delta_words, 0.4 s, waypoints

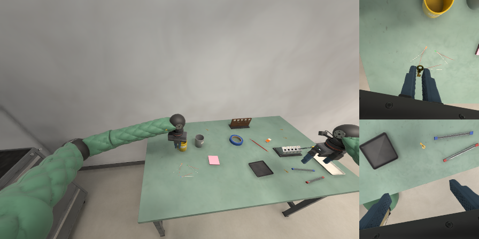R 740 585 370, 0 100 0, 100 0 0, 110. L -12 623 503, 0 100 0, 99 0 -13, 12. Base. Head 0 38. Camera 1687, 0 62 78, 100 0 0

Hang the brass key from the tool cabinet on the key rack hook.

R right 3 down 2 tipaway 0 L right 3 tipaway 0 close 4 B518417392 E500500
